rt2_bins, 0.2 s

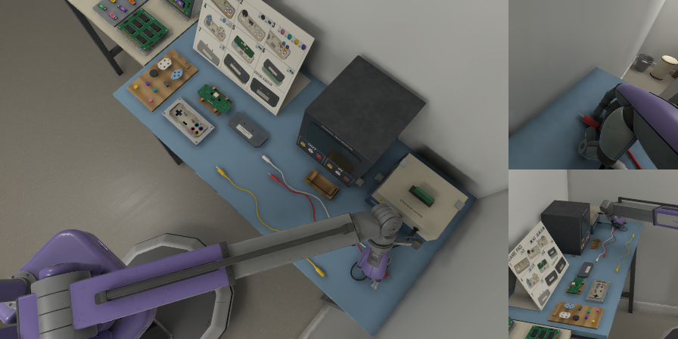R 609 -551 5, 19 -41 -89, -98 -18 -12, 8, tips 18 28 104, 18 67 105, 7 36 87, -9 31 78, -18 32 70. Base. Camera 370 -277 1056, 22 21 -95, 64 -77 -2

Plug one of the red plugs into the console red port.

0 128 129 122 128 128 128 233 128 128 128 128 128 128 128 128 128 128 128 128 128 128 128 128 128 128
